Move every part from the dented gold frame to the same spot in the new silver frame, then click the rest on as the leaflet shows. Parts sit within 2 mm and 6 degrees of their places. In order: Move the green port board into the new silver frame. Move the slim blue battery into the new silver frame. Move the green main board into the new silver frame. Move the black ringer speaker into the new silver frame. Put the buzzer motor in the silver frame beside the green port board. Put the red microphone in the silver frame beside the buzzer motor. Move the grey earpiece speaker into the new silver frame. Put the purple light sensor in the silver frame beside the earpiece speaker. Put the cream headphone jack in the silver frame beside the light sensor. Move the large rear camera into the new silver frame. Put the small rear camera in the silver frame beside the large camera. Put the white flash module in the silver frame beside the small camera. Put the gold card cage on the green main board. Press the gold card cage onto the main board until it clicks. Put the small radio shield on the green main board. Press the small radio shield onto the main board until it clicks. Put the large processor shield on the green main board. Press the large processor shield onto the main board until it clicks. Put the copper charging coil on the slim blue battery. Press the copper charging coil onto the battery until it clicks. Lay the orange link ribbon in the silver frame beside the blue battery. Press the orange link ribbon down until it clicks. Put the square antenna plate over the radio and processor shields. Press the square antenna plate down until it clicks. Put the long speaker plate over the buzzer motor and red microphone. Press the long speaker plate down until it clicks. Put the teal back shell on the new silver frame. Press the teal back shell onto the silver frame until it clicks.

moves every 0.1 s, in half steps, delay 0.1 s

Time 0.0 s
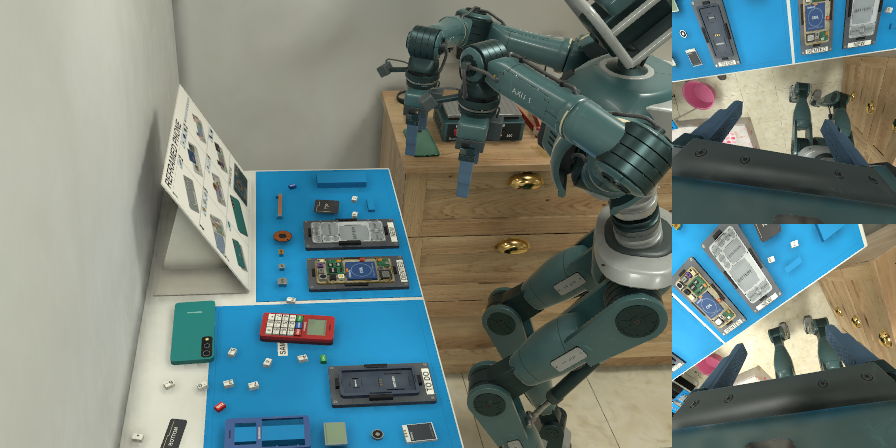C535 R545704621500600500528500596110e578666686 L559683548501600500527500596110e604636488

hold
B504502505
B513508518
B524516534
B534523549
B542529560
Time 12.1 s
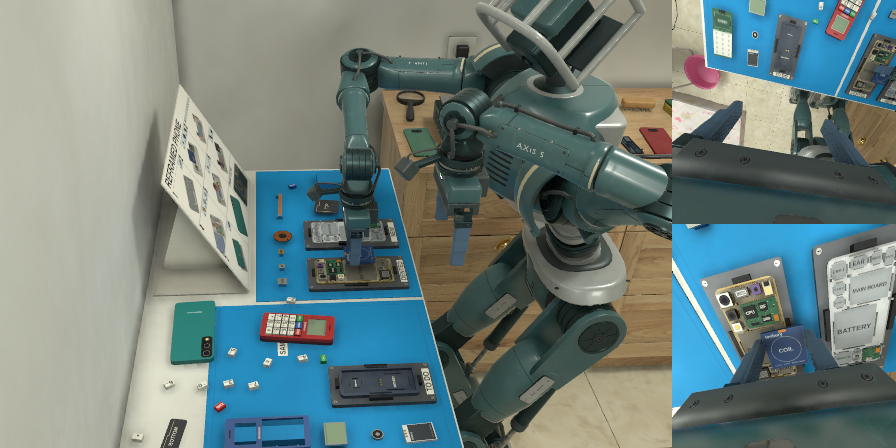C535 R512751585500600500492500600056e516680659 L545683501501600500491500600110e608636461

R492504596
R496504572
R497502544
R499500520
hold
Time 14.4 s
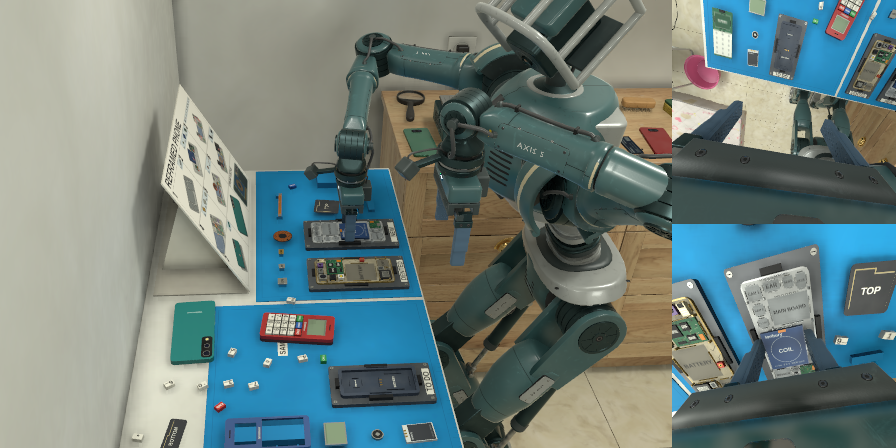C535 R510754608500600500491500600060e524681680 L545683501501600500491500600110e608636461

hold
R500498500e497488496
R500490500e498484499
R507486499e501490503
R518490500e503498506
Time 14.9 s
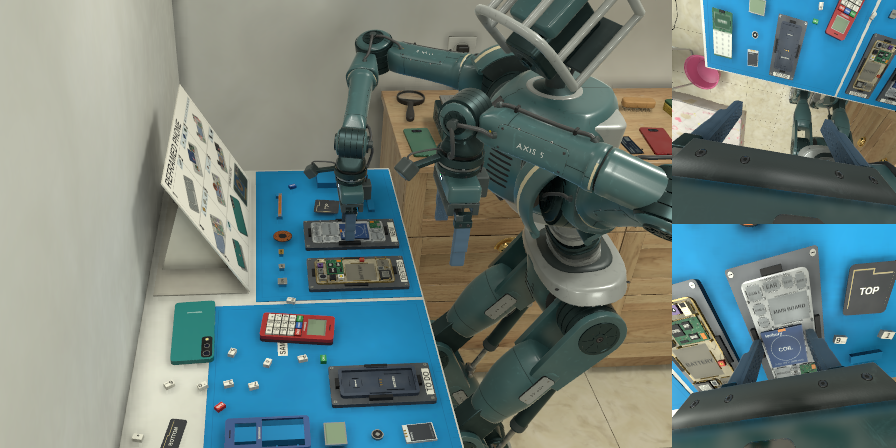C535 R510753608500600500491500600060e524679680 L545683501501600500491500600110e608636462

R520496501
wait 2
R500500500
R500500500500500500460
R500500500500500500460
R500500500500500500460
hold
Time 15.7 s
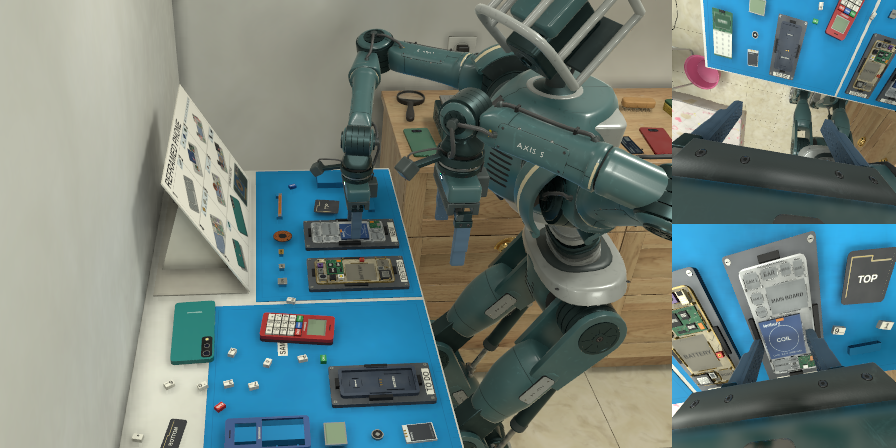C535 R513752608500600500491500600060e524679681 L545683501501600500491500600110e608636462

hold
R500500500500500500460
R500500500500500500460
R500500500500500500462
hold
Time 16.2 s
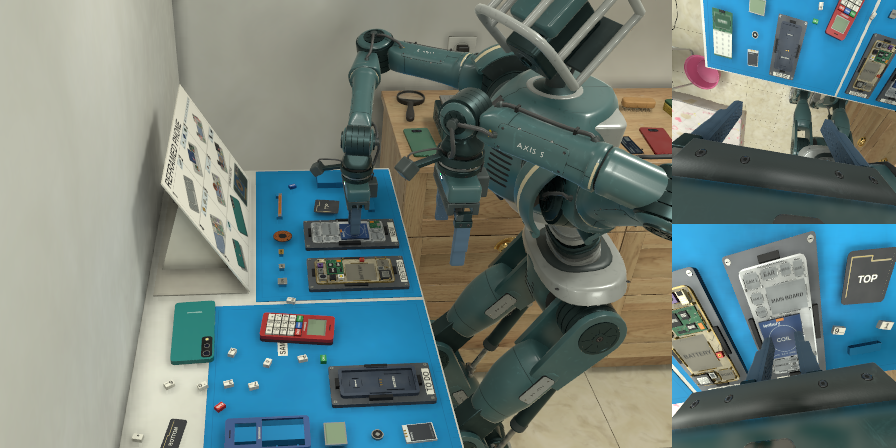C535 R513752608500600500491500600025e524679681 L545683501501600500491500600110e608636462

hold
hold
hold
R500504500
R500510500
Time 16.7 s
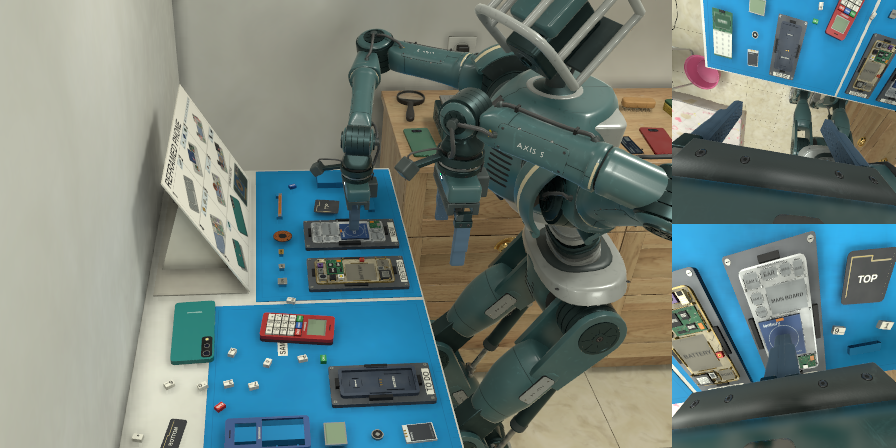C535 R513752608500600500491500600000e524679681 L545683501501600500491500600110e608636462

R500514500
R500518500
R500516500
R500518500
R500514500
R500506500500500500500
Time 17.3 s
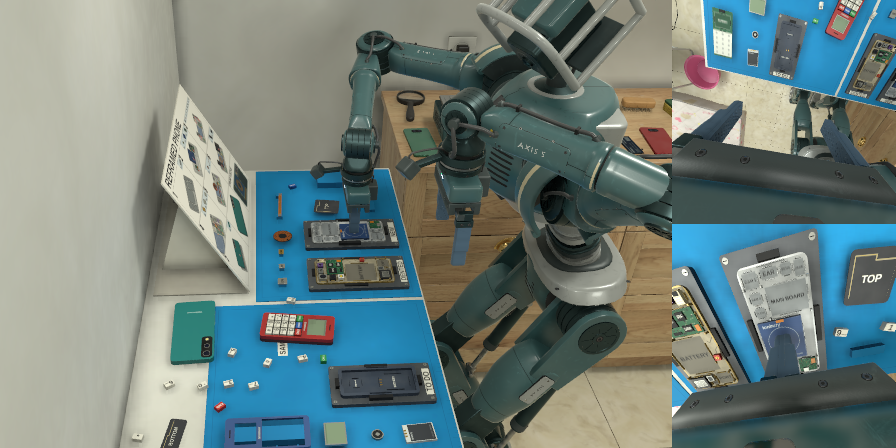C535 R513754608500600500491500600000e524680680 L546682501501600500491500600110e608636461

R500502500
hold
hold
R500492500
R499484497500504500500
R494482486501522498500
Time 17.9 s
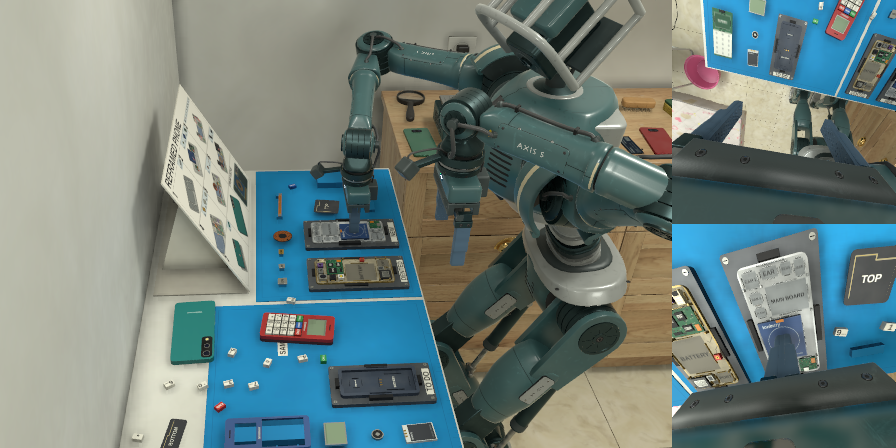C535 R513753608500600500491500600000e524680681 L545683501501600500491500600110e608636462

R490488468500544496529
R484494449498572495500
R479500432498594492500
R478500427495602493500e476512442
R479500425494604494500e481510447
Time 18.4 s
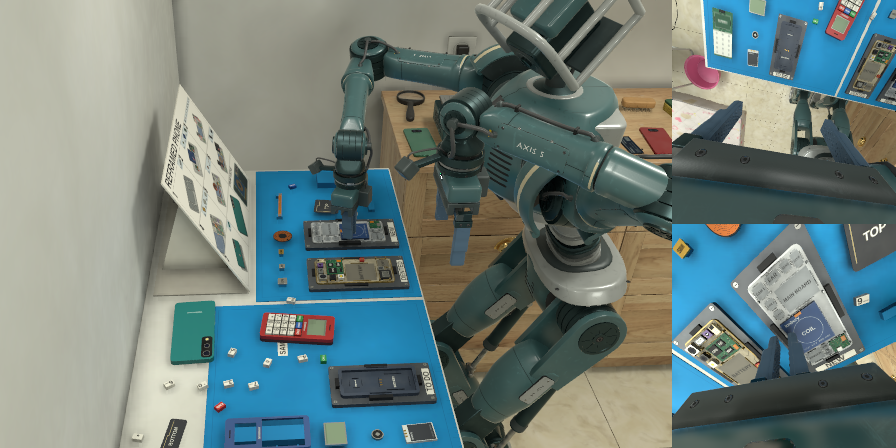C535 R510751597504600498542500591017e520681672 L545682501501600500491500600110e608636462

R478502427491604495500e484512449
R478506430491602495500
R481506442492584498500
R486506459494560499500
R493504478496532500500
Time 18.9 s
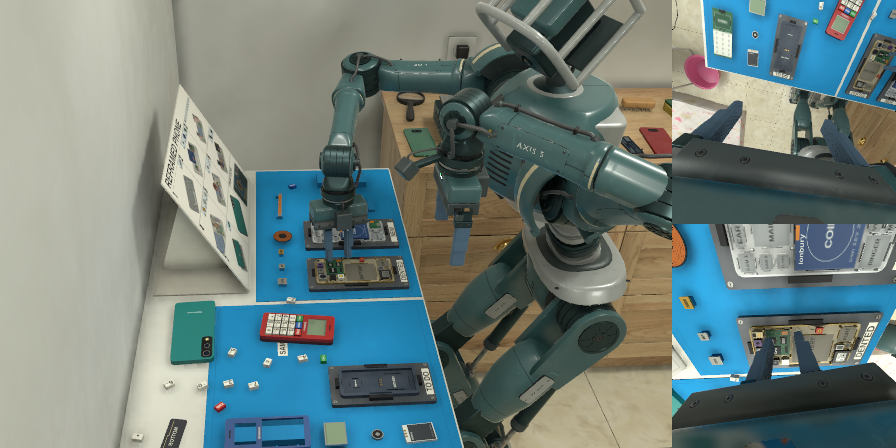C535 R505751578503599488598500522029e516684659 L545683501501600500491500600110e608636461

hold
hold
hold
hold
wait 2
R500504500
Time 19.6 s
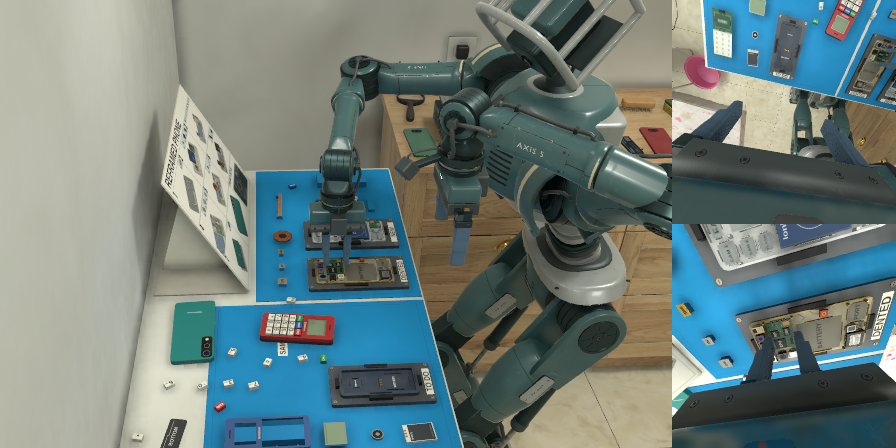C535 R504752576501599486600500508029e515685657 L545683501501600500491500600110e608636461

R498508499
R498508499
R498506499
R498504499
R497502501
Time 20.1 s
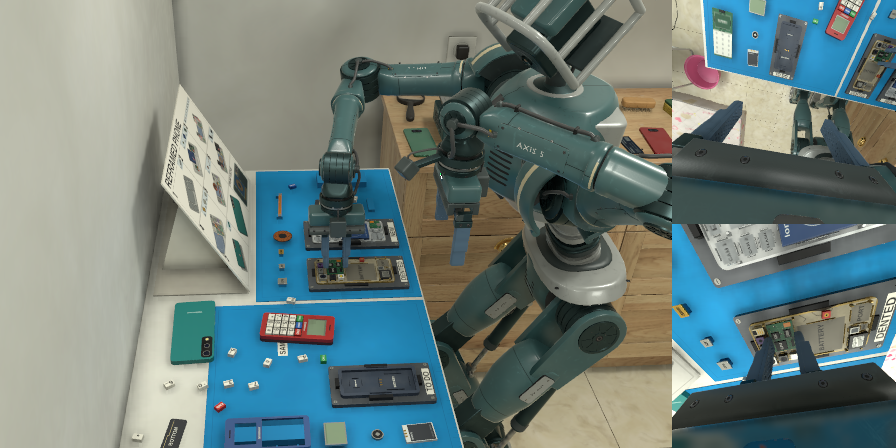C535 R503753576501599486600500508029e515686657 L545683501501600500491500600110e608636461

R497504501
R500506500
hold
hold
R500502500503500499497
hold
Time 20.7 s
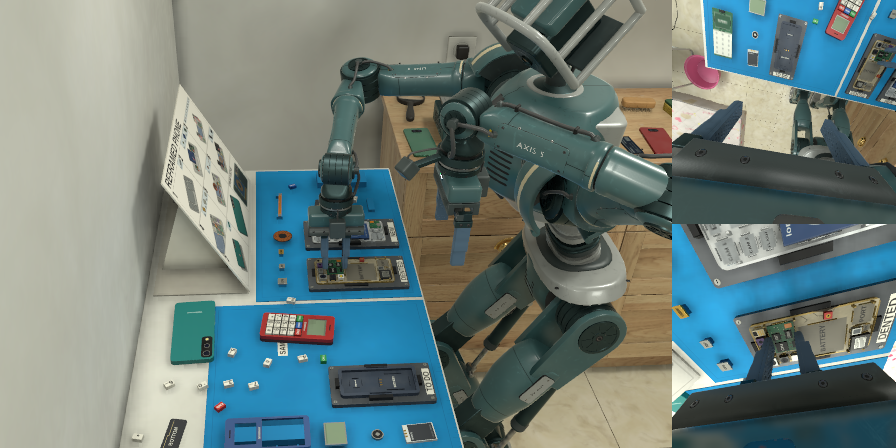C535 R503754576501599486600500508029e515686657 L545683501501600500491500600110e608636461

R500502500500500500500
R500502500498500499497
hold
R500502500500500500500
R500502500500500500496
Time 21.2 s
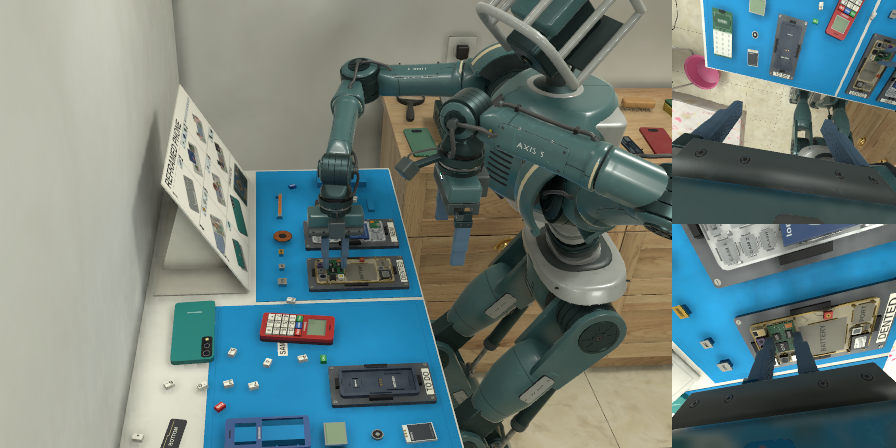C535 R503754576501599486600500508026e515686656 L545683501501600500491500600110e608636461

R500496500500500500509
R500492500
R500486500
R500486504
R498490521
R496494546
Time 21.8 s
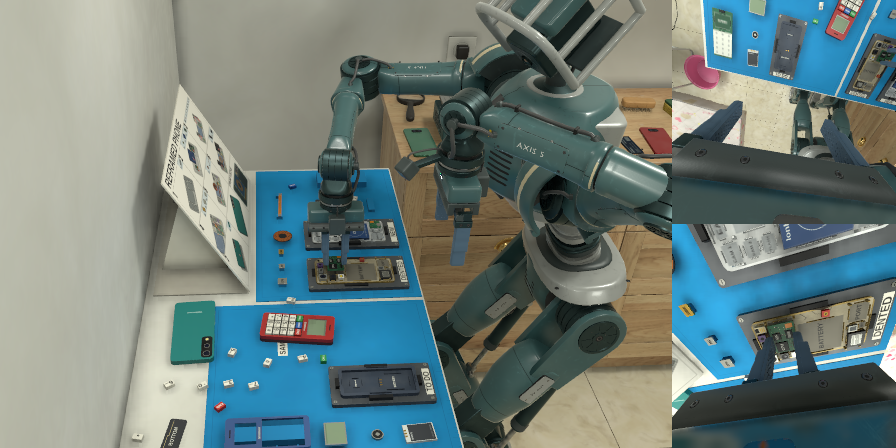C535 R503751576501599486600500508026e515685657 L545683501501600500491500600110e608636461

R494496576
R491498597
R491502606
R491504602
R494504583e538490565
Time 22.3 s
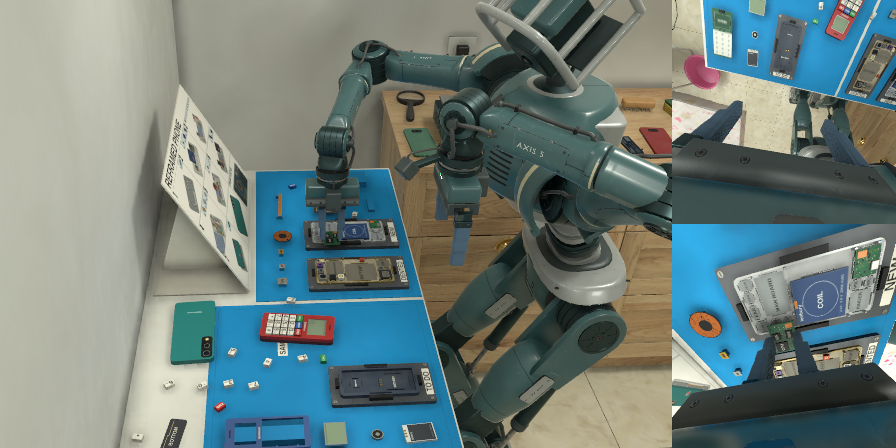C535 R501751600501599486600500508026e522684676 L545683501501600500491500600110e608636461

R496502559
R497502530
hold
hold
hold
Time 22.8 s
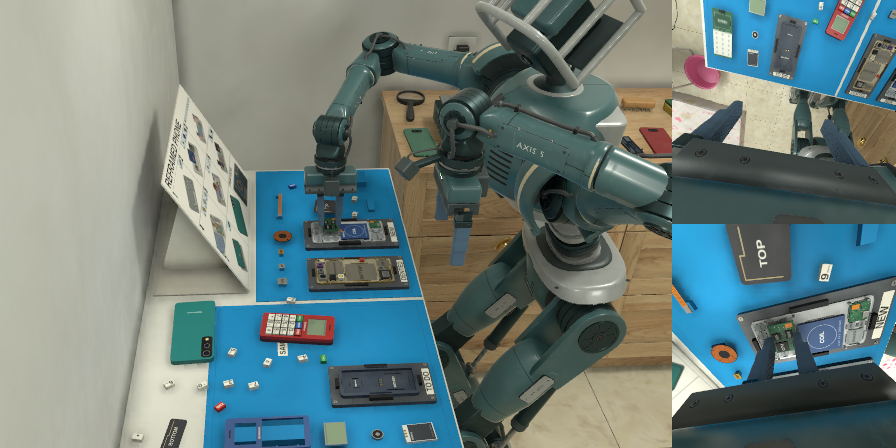C535 R500752610501599486600500508026e528682686 L545683501501600500491500600110e608635461

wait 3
R500506500
R500510500
R500510500
R500506500
hold
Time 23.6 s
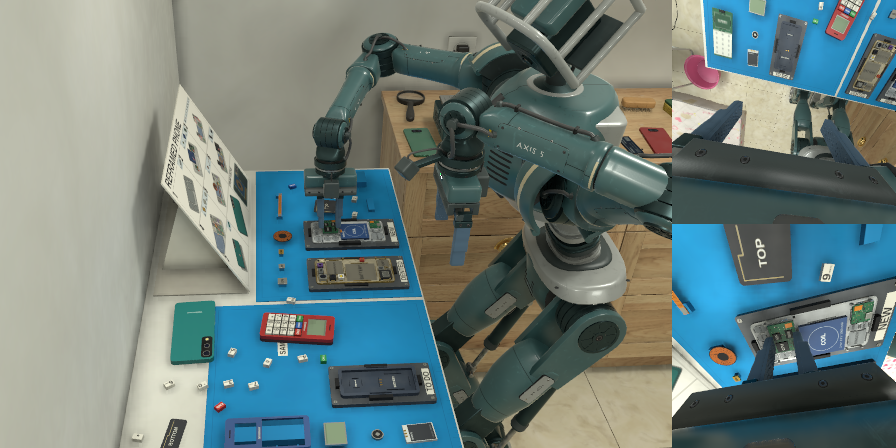C535 R500753610501599486600500508026e528683686 L545683501501600500491500600110e608635461

hold
hold
R500500500500498500510
R500500500500498500503
R500496500500500500500
R500488500
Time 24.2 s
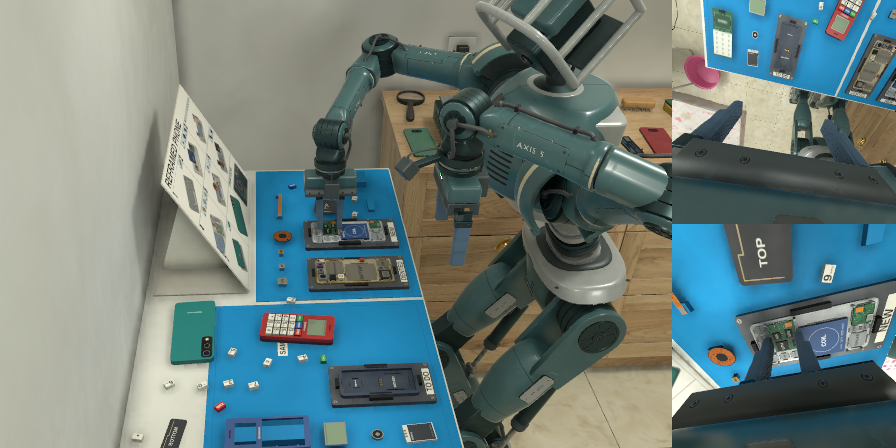C535 R500753610501599486600500509029e528683686 L545683501501600500491500600110e608635461

R506484489
R519488472504500500500
R539492448506500501500
R556496424506500501500
R565500412509500500500
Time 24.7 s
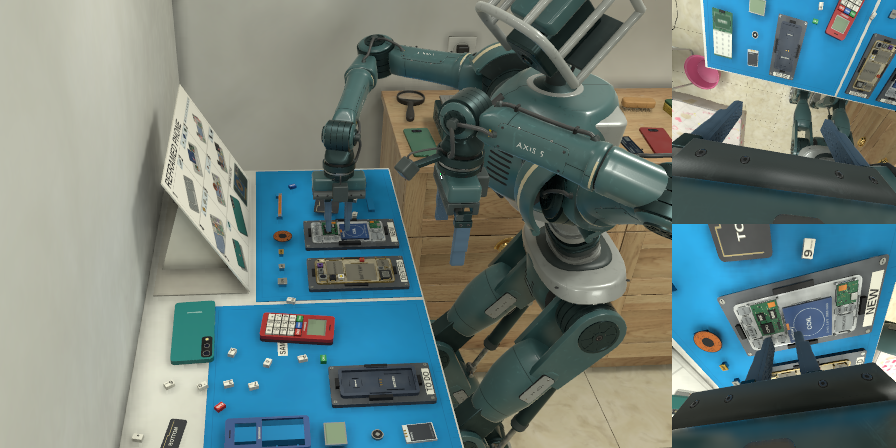C535 R506750602501599489600500508029e525682682 L545683501501600500491500600110e608635461

R567500409509500500500e457498402
R567502409509500500500
R567504409508500502500
R560508421508500502500
R546508438506500501500
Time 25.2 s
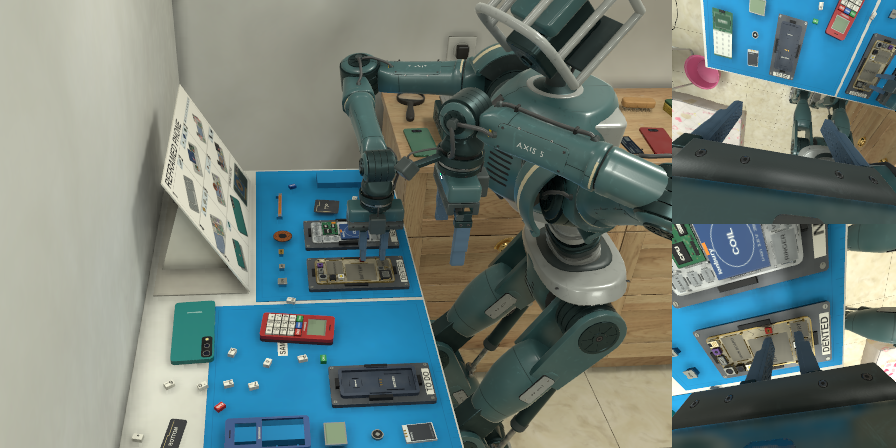C535 R524751578500600498600501509029e515683655 L545683501501600500491500600110e608636461

R528504460
hold
R501500498
hold
hold
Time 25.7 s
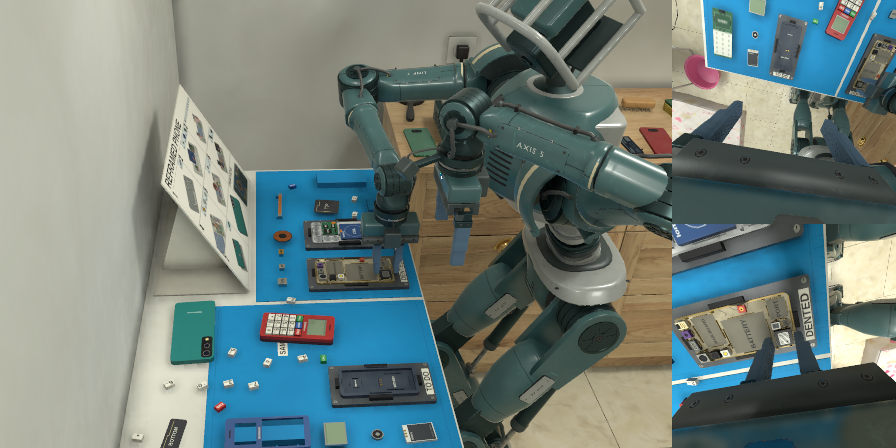C535 R529752571499600500600501508029e514685643 L545683501501600500491500600110e608636461

hold
R500506500
R500512500
R500512500501500498500
R500508500
R500504500
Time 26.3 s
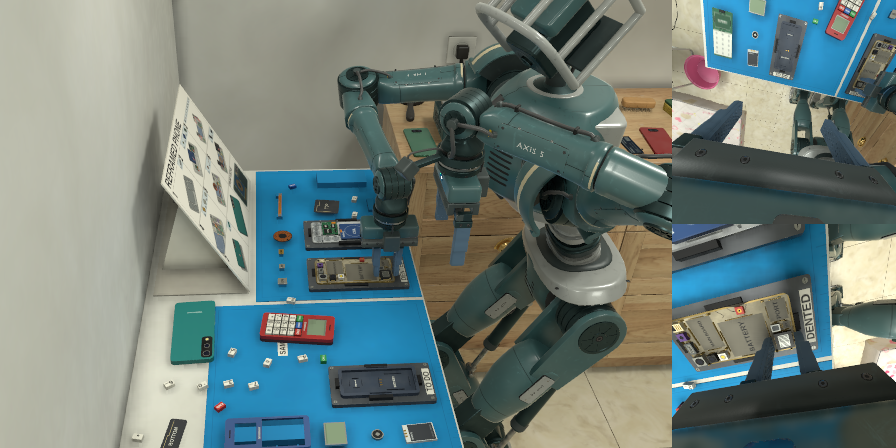C535 R529754571500600500600500508029e514686643 L545683501501600500491500600110e608636461

R500502500
hold
hold
R500500500500500500492
hold
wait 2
